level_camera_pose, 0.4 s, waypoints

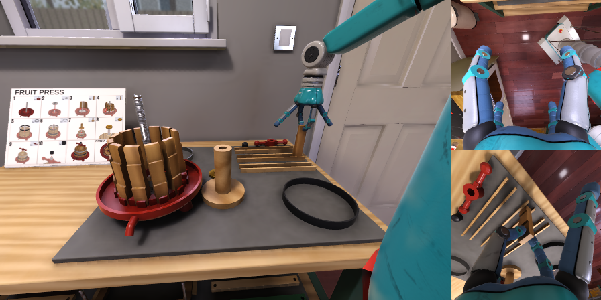R 264 164 561, -1 100 0, 10 0 -100, 6, tips 0 -9 123, 94 0 111, 0 11 123, -95 0 110. L -441 -105 -68, 0 100 0, 70 0 72, 126, tips 0 73 123, 73 0 123, 0 -73 123, -73 0 123. Base. Head -46 24. Camera 298, 0 41 91, 100 0 0
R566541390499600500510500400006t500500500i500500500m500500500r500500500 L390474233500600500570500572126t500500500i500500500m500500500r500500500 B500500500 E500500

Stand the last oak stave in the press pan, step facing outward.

R566536390499600500510500400000t500521485i491500507m500471477r509500507 L390474233500600500569500572126
